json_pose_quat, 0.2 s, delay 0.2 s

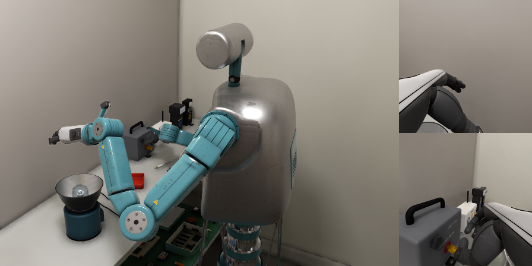R 489 -294 91, 64 -19 -75, -5 -98 20, 4, tips 18 34 105, 18 62 107, 6 43 72. L 547 212 314, 45 -71 -55, -84 -54 -1, 96, tips 15 12 123, 21 -106 124, 4 -106 125. Base. Camera -183 1228 878, 26 -87 -41, -95 -30 4
{"right": {"position": [0.489, -0.294, 0.091], "rotation": [0.104, 0.934, 0.009, 0.342], "gripper": 0.004, "thumb": [0.018, 0.034, 0.105], "index": [0.018, 0.062, 0.107], "middle": [0.006, 0.043, 0.072]}, "left": {"position": [0.547, 0.212, 0.314], "rotation": [0.227, 0.770, -0.424, 0.419], "gripper": 0.096, "thumb": [0.015, 0.012, 0.123], "index": [0.021, -0.106, 0.124], "middle": [0.004, -0.106, 0.125]}, "base": [0.000, 0.000, 0.000]}

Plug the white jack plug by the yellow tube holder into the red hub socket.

{"right": {"position": [0.473, -0.291, 0.096], "rotation": [0.057, 0.923, 0.138, 0.354], "gripper": 0.010, "thumb": [0.017, 0.029, 0.106], "index": [0.017, 0.065, 0.108], "middle": [0.006, 0.043, 0.074]}, "base": [0.000, 0.000, 0.001]}
